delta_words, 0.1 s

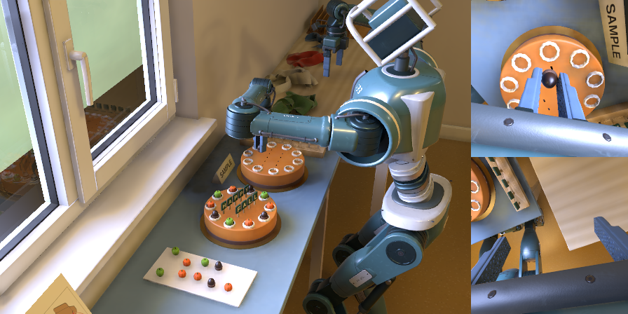R 338 766 1898, 0 100 0, 50 0 87, 110. L 72 929 1622, 0 100 0, -58 0 81, 21. Base. Camera 1070, -1 51 86, 100 1 0

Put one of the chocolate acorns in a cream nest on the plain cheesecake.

R right 0 tipaway 0 L right 16 away 53 tipaway 0 close 2
